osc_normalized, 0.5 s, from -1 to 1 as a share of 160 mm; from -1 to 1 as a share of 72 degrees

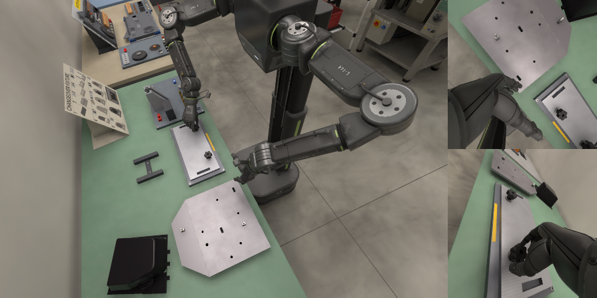R 419 -15 935, 1 -1 -100, 57 82 0, 26, tips 13 13 105, 13 66 106, 5 36 62, -8 35 55, -18 33 49. L 352 331 1021, 23 -84 -48, -17 -52 83, 81, tips 13 11 103, 17 -89 104, 3 -90 105, -11 -90 102, -24 -88 86. Base. Camera 469 699 1701, -13 -56 -82, -92 38 -11

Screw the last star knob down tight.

[0.002, -0.001, 0.002, 0.000, -0.001, 0.019, 0.55, 0.001, 0.031, 0.001, 0.000, -0.037, -0.001, 0.000, 0.000, 0.000, 0.000, 0.000, 0.000, 0.000, -0.007, 0.007, -0.001, 0.000, 0.000, 0.000, 0.000, 0.000, -1.00, 0.000, 0.000, 0.000, 0.000, 0.000, 0.000, 0.000, 0.000, 0.000, 0.000, 0.000, 0.000, 0.000, 0.000, 0.000, 0.000, 0.000, 0.000]
